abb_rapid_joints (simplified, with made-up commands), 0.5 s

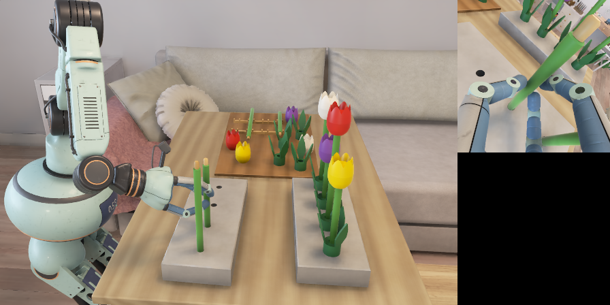R joints 62 28 113 86 75 -52, 402 -314 136, 85 36 -39, 38 -92 -1, 16, tips 0 -18 147, 13 8 146, -13 8 146. Torso joints 240. Base. Camera 533 -1145 665, -8 89 -45, 100 8 -1
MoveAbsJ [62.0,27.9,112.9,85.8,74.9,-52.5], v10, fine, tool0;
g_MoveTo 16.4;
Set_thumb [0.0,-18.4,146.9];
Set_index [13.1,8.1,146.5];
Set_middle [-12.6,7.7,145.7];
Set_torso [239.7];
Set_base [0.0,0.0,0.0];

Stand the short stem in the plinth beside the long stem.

MoveAbsJ [61.9,28.6,113.0,86.0,74.7,-53.2], v10, fine, tool0;
g_MoveTo 0.1;
Set_thumb [0.0,-1.7,138.3];
Set_index [-1.6,-4.1,136.5];
Set_middle [0.1,-2.9,137.6];
Set_base [-0.1,0.1,0.0];
